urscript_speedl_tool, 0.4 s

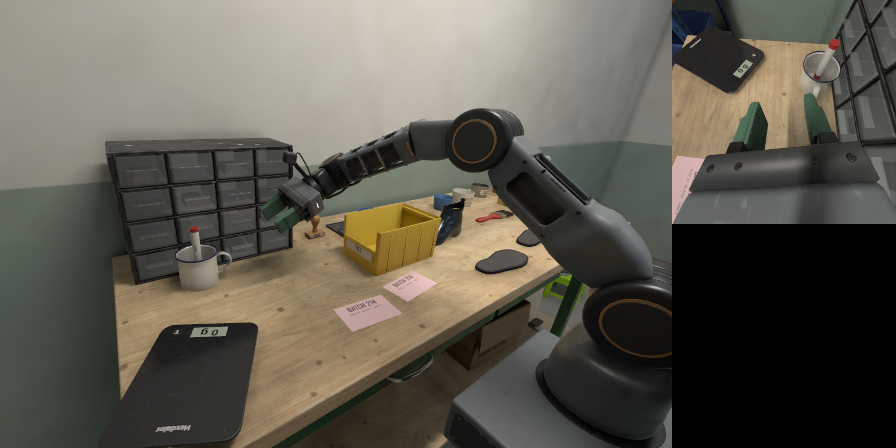R -123 251 638, -72 48 -51, -65 -21 73, 47. Camera 1317, 2 38 93, 100 -5 0

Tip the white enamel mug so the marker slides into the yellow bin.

speedl(in_tool([-0.106, 0.083, 0.075, -0.37, 0.31, 0.48]), a=5)
rq_move(127)
